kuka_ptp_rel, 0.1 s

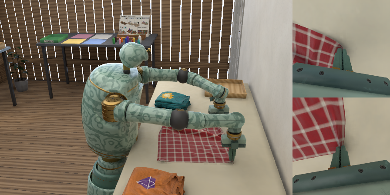R joints 103 13 -106 47 -106 92 -91, 670 -159 25, 1 1 -100, 100 10 1, 2. L joints 97 26 -91 71 118 -103 1, 614 174 27, -2 1 -100, 97 24 -1, 2. Torso joints 221. Base. Camera 490 -1494 919, -16 90 -40, 99 17 -3

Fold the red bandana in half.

R: PTP_REL {A1 0.34, A2 -0.09, A3 -0.03, A4 -0.28, A5 0.17, A6 0.62, A7 -0.28}
R: GRIP(0.0)
L: PTP_REL {A1 0.14, A2 -0.27, A3 0.56, A4 -1.79, A5 0.42, A6 -0.75, A7 -2.57}
L: GRIP(0.0)
